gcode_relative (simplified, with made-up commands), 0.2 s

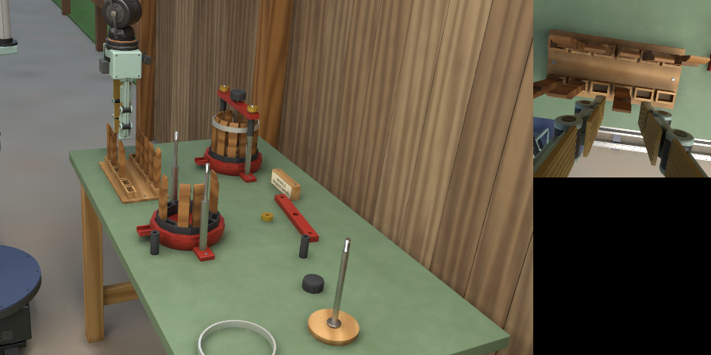R 551 256 187, 0 0 -100, 92 -39 0, 48. Base. Camera 1955 -819 832, -57 72 -40, 76 65 9

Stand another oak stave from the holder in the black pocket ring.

G4 P0
